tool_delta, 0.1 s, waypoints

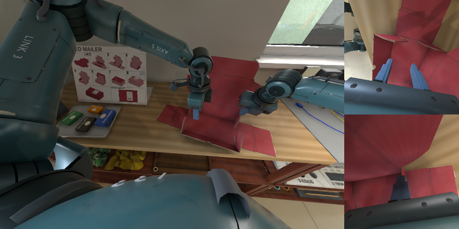R 316 359 365, 5 92 40, 94 9 -33, 0. L 105 329 337, 15 98 9, 35 -14 93, 45. Base. Head 21 46. Camera 447, 0 72 70, 100 0 0

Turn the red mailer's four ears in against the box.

R497502509499499500500 L543499496498512500496 B500500500 E497500
